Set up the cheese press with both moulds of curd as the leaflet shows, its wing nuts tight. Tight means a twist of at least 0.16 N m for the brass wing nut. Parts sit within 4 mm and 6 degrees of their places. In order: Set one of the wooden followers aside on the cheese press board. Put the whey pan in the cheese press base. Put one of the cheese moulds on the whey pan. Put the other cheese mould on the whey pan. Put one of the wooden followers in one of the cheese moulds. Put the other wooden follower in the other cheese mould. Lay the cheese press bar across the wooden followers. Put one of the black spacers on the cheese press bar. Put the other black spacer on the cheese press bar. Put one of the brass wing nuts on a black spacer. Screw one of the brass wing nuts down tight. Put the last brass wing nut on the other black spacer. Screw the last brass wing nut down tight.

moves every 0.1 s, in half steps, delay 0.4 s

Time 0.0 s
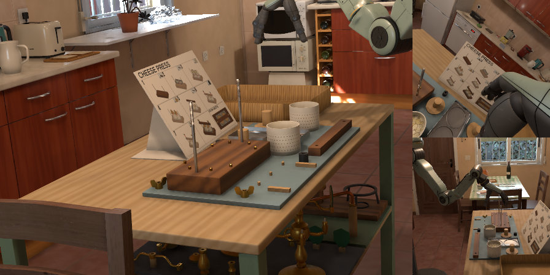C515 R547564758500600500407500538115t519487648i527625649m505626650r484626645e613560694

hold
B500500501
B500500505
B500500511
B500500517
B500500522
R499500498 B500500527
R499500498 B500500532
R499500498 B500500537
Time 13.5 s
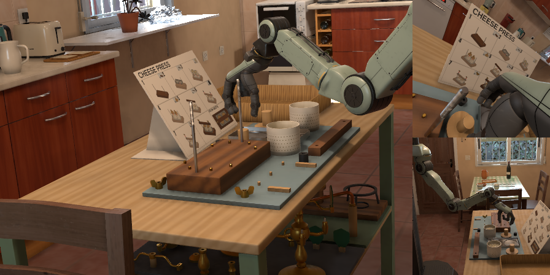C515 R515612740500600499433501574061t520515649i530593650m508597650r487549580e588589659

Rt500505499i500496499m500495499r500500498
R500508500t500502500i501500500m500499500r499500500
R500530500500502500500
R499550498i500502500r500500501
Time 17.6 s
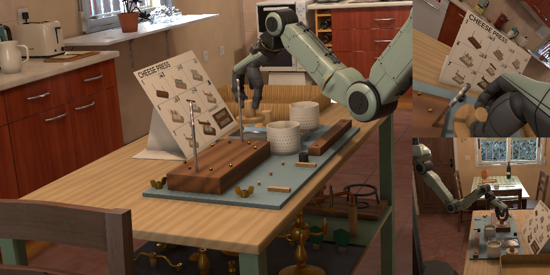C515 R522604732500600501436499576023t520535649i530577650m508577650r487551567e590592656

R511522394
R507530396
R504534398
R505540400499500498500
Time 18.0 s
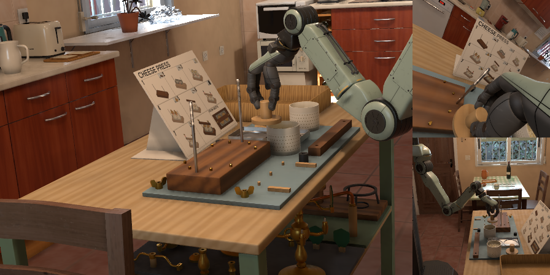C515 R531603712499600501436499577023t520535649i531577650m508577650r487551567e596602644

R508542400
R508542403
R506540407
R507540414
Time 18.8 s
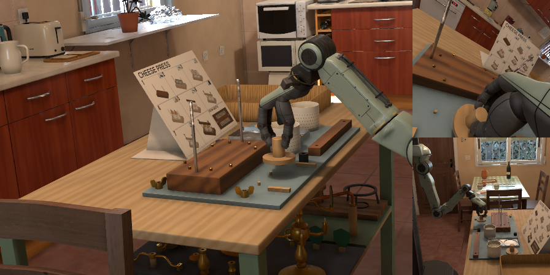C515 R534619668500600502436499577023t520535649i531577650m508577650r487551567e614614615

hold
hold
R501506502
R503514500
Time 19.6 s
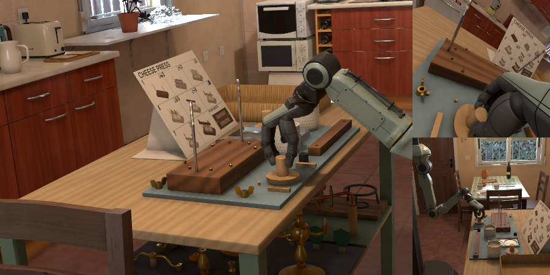C515 R535628660501600501436500577023t520535649i531577650m508577650r487551567e623616608

Rt500513497i499495499m499492497
Rt500504499i500498500m500497499
Rt500499500i500501500m500501500
R500502500
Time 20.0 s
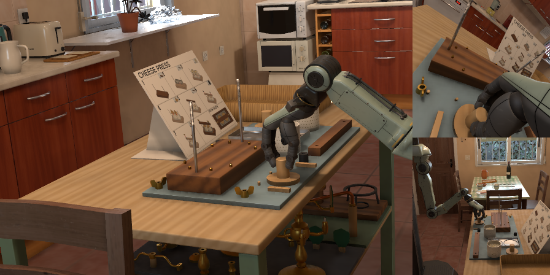C515 R535628660500600502436499577023t520535649i531577650m508577650r487551567e624616608

Ri500501500m500501500
Rt500499500i500501500m500501500
Rt500497500i500503500m500503500
Rt500493500i500507500m500508500r500499503
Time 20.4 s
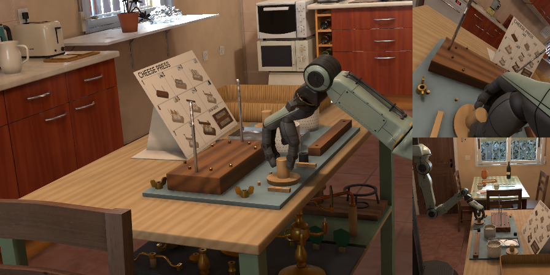C515 R535628660500600502436499576026t520533649i531578650m508578650r487551567e624616608

Rt500492500i500509500m500509500r500498507
Ri500506500r500497508
Rt500498500r500499507
Rr500499505
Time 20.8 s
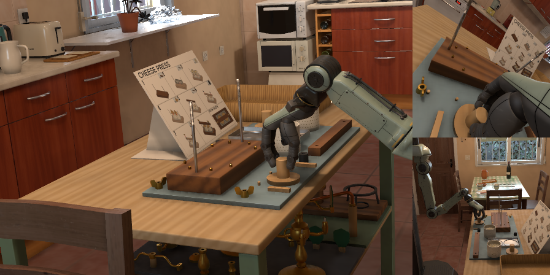C515 R535628660500600502436499577031t520531649i531581650m508580650r487551568e624616608

R500496500r500500503
R500484500r500500502
R500472500
R498468501
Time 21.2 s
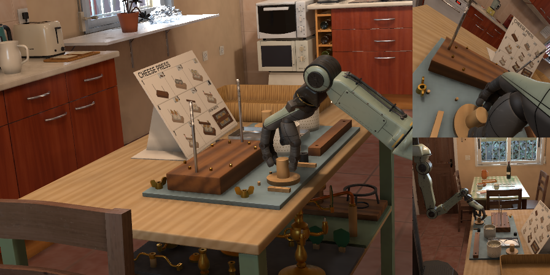C515 R535628660500600502436499577045t520524649i531588650m508588650r487549577e624616608

R500472500
R500484500
hold
hold
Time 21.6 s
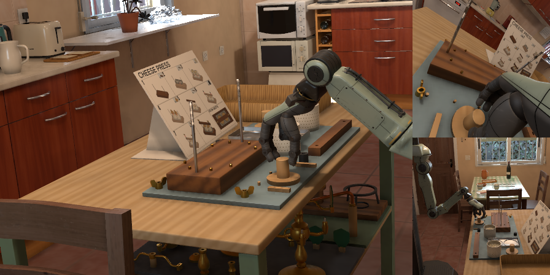C515 R535624660500600502436499577045t520524649i531588650m508588650r487548579e622616608

hold
Rt500498500i500504500m500501500
Rt499482501i500522498m500512499r500500507
Rt497460497i499539493m499535495r498511531
Rt498445484i497553481m498553485r496554553
Rt501452477i497544478m497547482r496597536
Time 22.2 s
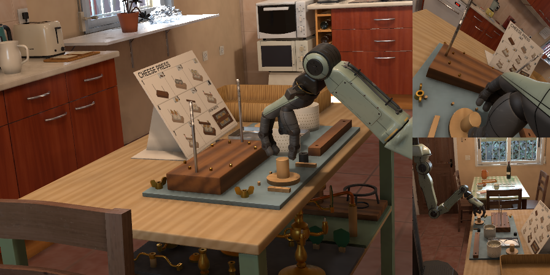C515 R535621660500600502436499576045t520524649i531588650m508588650r487548580e620615610

Rt500473482m498532482r499593507
Rt501488488
Rr501518490
hold
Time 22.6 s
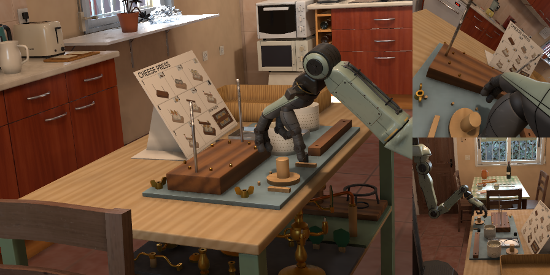C515 R535621660500600502436499576115t518485646i530629642m507624645r485562616e620615610

Rt506509510i500501500m500496506r497496506
Rt507520517m500496506r497496506
Rt506515513m500496506r498496506
Rt496516510m500496506r500496505
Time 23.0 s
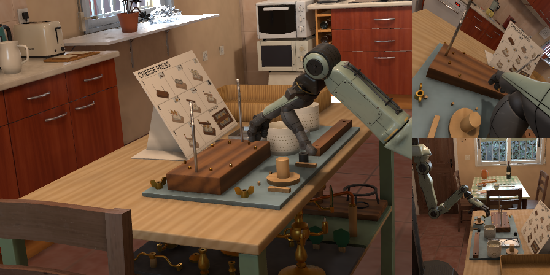C515 R535621660500600502436499576115t519457626i528655626m505655627r483655623e620615610

Rt491514506m500496506r500496505
Rt493514505m500495506r500496505
Rt497510503m500495505r500495505
Rt499505501m500495505r500498503
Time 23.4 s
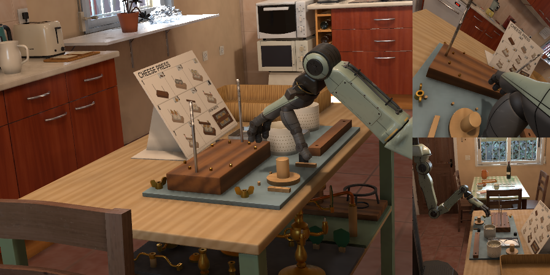C515 R535621660500600502436499577115t526472641i528656626m505652633r481652628e620615610

Rt500503500m500497504r500501501
Rt500502500m500500503r500503500
Rm500502501r500504499
Rt500499500m500504500r500504498
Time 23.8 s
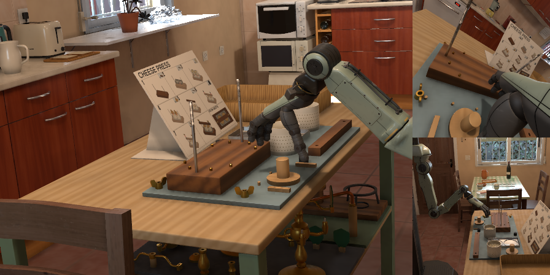C515 R535621660500600502436499577115t518488647i528656626m505646641r481647635e620615610

Rt500499500m500505499r500504498
R499496514500504500500m500505499
R498492540500514500500m500505499
R497486566500524500500m500504499
R496482589500530500500m500504499
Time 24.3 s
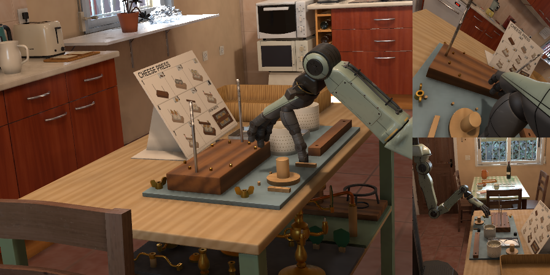C515 R535621660500600502436499577115t517491648i528656626m505646645r481650635e620615610

R492480600500532500500
R488480604500534500500t500501500
R486482605500536500500
R485484604502536499500
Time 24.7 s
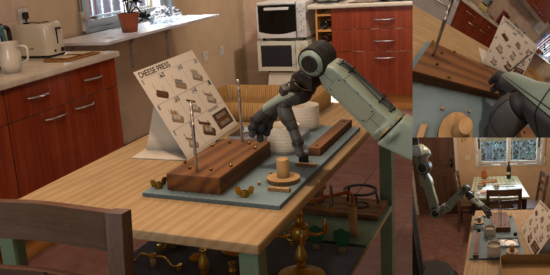C515 R534620668500600501444499583115t518490648i528656626m505653643r481653634e615615613

R486490605502534499500
R489496606501536502500t501500500
R492502606501536502500
R493506604500536500500
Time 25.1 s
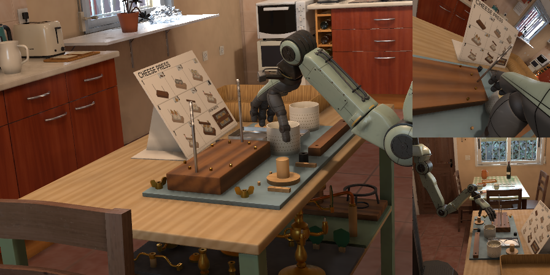C515 R532616691501600500467501594115t518491648i528656626m505655643r481653634e602610625

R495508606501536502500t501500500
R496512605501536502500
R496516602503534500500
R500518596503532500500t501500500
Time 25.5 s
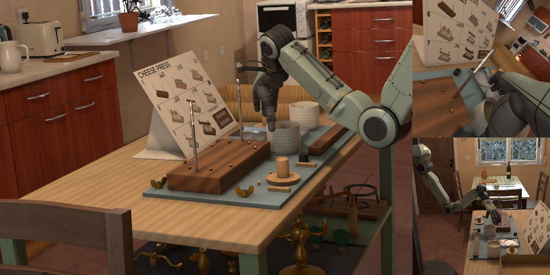C515 R530615714501600499494502600115t518491648i528656626m505655643r481653634e591602638

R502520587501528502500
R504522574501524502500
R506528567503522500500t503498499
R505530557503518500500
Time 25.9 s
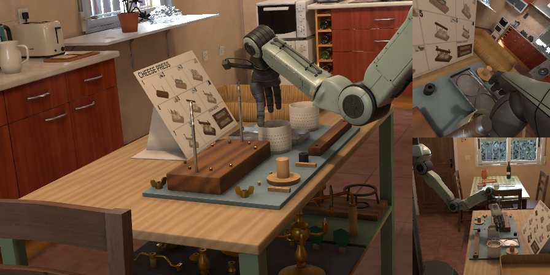C515 R529617737500600497521502598115t519491648i528656626m505655643r481653634e583591652

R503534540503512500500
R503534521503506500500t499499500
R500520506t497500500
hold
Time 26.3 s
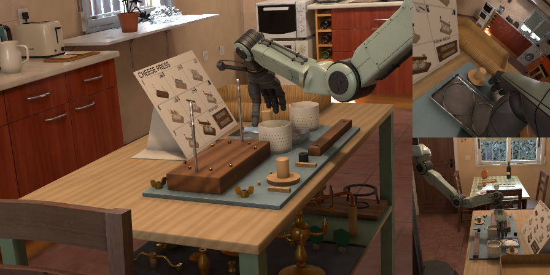C515 R530622755500600497540503592115t521490647i528656626m505655643r481653634e578579663

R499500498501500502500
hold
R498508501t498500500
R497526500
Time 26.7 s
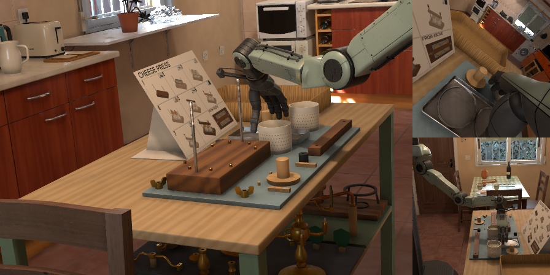C515 R531628761500600498545502589115t521488646i528656626m505655643r481653634e577574667

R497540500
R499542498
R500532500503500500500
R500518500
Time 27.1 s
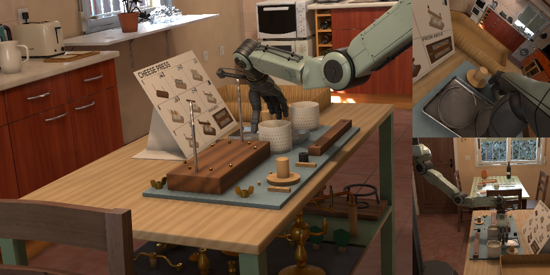C515 R531629761499600498545502589115t520488646i528656626m505655643r481653634e577574667

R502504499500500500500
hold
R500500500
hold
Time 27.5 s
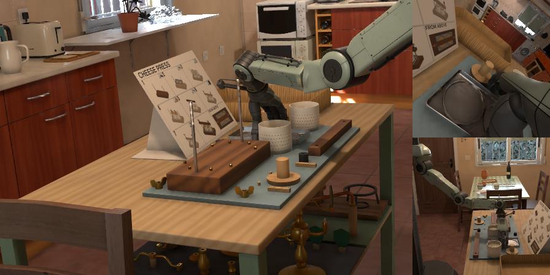C515 R530637761499600499545502589115t518488646i528656626m505655643r481653634e577574667

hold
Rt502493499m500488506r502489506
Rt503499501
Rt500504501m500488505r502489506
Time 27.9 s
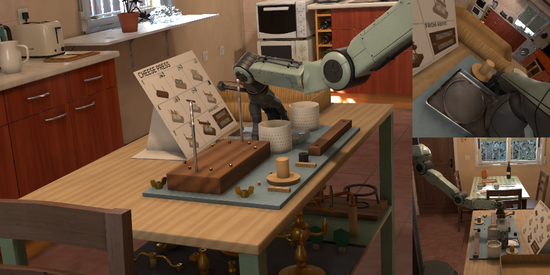C515 R530638761499600499545502589115t518488646i528656626m505655643r481653634e577574667

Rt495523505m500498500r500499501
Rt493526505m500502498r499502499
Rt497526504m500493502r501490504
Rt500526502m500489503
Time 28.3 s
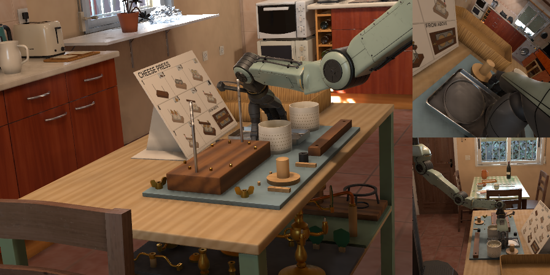C515 R530638761499600499545502589115t520484646i528656626m505646647r482645638e577574667

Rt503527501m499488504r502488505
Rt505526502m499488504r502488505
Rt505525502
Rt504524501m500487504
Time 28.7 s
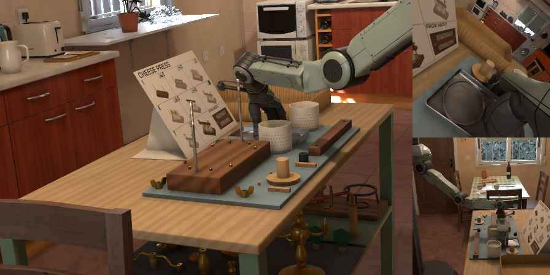C515 R530637761499600499545502589115t514506651i528656626m505644647r482643640e577574667

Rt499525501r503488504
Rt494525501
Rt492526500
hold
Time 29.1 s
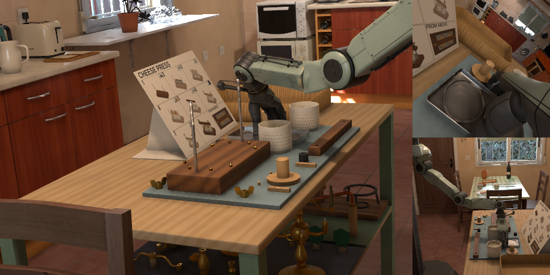C515 R530637761499600498545502589115t519508652i528656626m505643648r482642640e577574667

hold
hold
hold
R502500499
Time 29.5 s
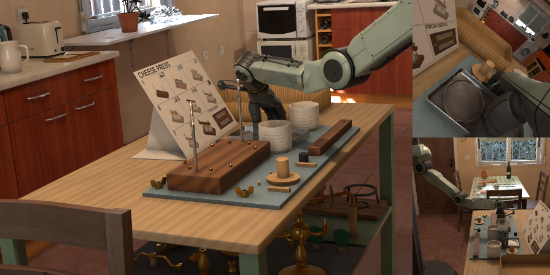C515 R530637761499600498545502589115t518508652i528656626m504643648r482642640e577574667

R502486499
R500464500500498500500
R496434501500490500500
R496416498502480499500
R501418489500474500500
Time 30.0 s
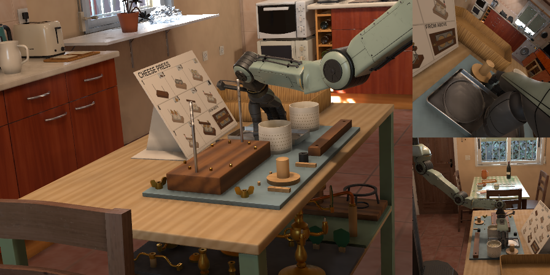C515 R530637761499600498545502589115t516509651i528656626m504643648r482642640e577574667

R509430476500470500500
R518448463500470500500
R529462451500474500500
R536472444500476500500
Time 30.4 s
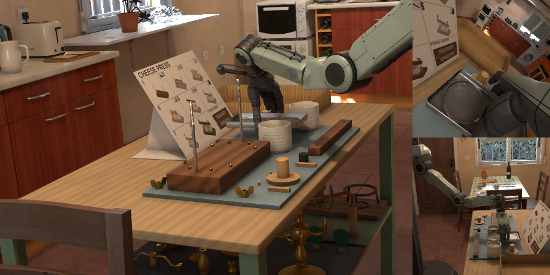C515 R530623760499600499536501593115t515509651i528656626m504643648r482642640e578576666

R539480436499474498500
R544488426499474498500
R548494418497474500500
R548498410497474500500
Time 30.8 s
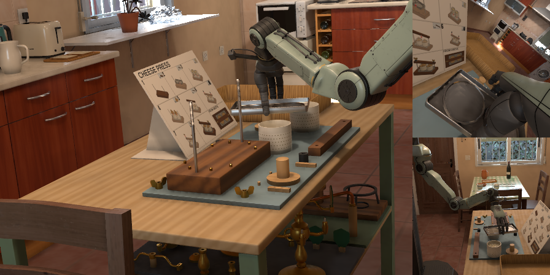C515 R534612751499600499515501599115t515509651i528656626m504643648r482642640e584586661

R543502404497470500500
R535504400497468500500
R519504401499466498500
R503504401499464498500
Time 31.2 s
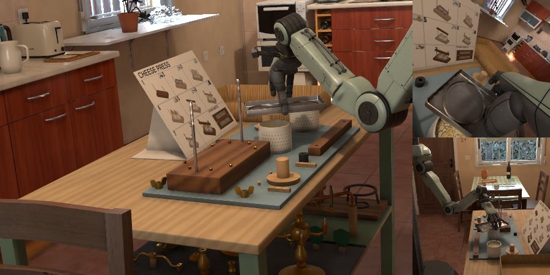C515 R544610734499600499495501600115t515509651i528656626m504643648r482642640e594598650

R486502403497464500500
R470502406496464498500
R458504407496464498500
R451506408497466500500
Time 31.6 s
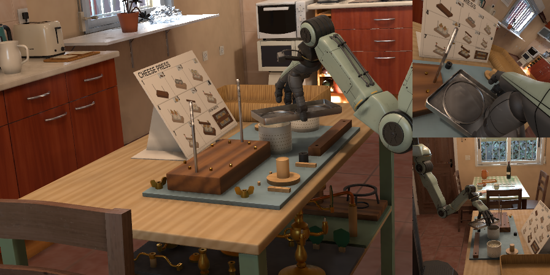C515 R550610713500600500470500595115t515509651i528656626m504643648r482642640e605608636

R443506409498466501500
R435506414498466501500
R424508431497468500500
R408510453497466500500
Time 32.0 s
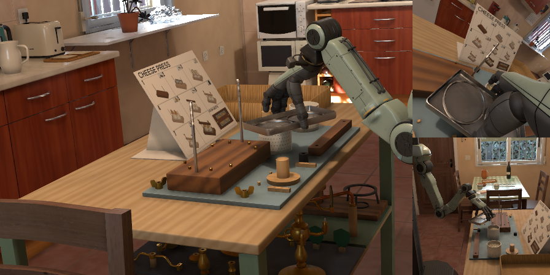C515 R544611692501600499445501583115t515509651i528656626m504643648r482642640e609611627

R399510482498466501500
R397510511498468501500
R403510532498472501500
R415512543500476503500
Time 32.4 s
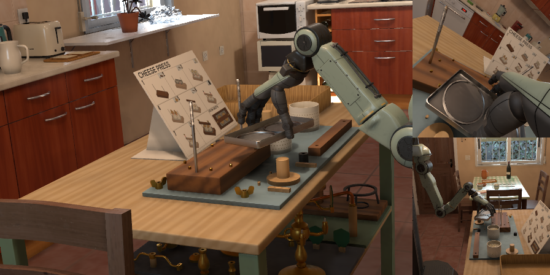C515 R529612675501600499426502567115t515509651i528656626m504643648r482642640e607612622

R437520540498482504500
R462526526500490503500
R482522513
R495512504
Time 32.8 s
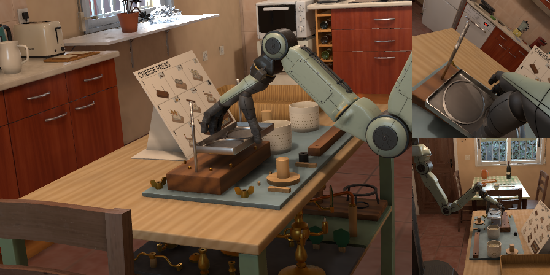C515 R507615678503600499412503547115t515509651i528656626m504643648r482642640e595607628

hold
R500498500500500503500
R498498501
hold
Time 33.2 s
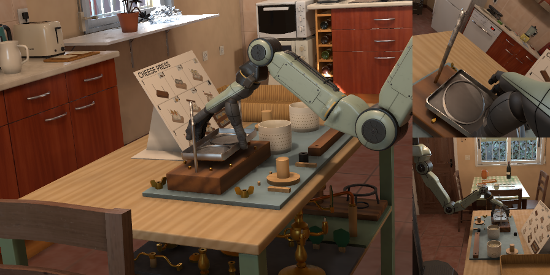C515 R500620683502600498409503541115t515509651i528656626m504643648r482642640e590603633

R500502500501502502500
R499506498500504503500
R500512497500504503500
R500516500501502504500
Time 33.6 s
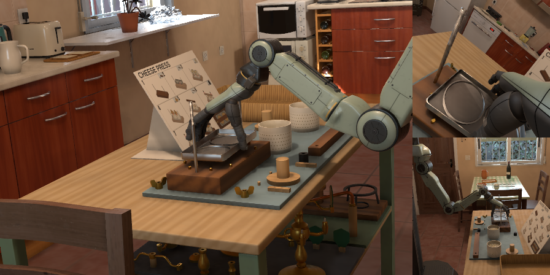C515 R500620683501600498409502541115t515509651i528656626m504643648r482642640e591604633

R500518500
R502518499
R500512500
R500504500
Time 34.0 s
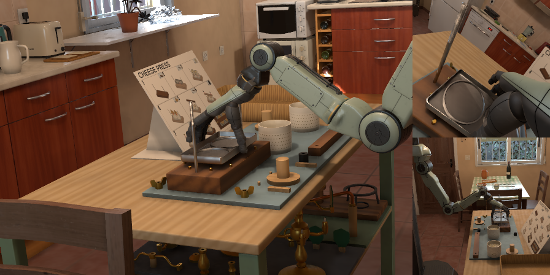C515 R500622682499600498410500543115t515509651i528656626m504643648r482642640e592605632

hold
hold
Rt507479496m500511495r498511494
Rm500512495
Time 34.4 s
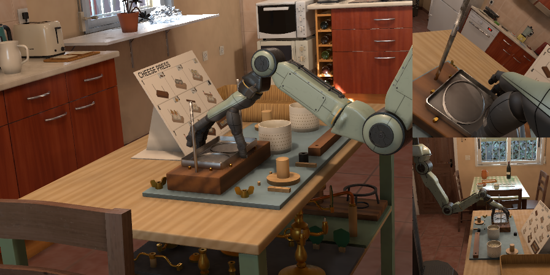C515 R500625683499600498410499543115t515509651i528656626m504643648r482642640e594606630

Rt508480496m500512494r497511494
R500502500t508490498m500506497r499507496
Rt501497499m501501500r500502499
Rt497499500
Rt495500500r501498501
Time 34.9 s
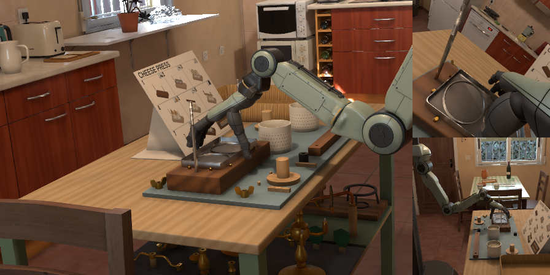C515 R500626682499600498410500543115t521492649i528656626m504653644r481651635e593606630

hold
hold
R500476500t499500500
R501452502
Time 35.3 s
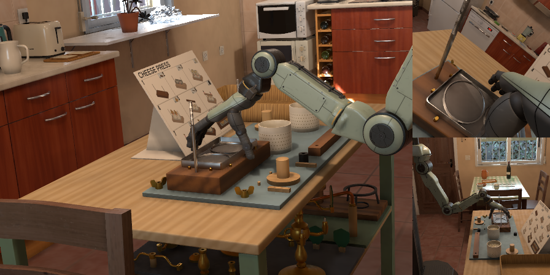C515 R500626683498600499410499543115t522487647i528656626m505655643r480655633e594606630

R506442516
R515444535
R522442555
R530442570
R533444577
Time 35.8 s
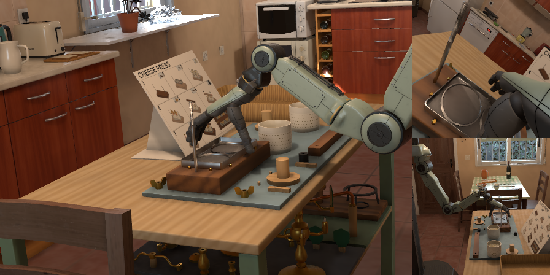C515 R500621683498600499410499543115t520487647i528656626m505655643r481654634e592605631

R535448579500502497500
R540458579
R549468580502502499500
R559482576
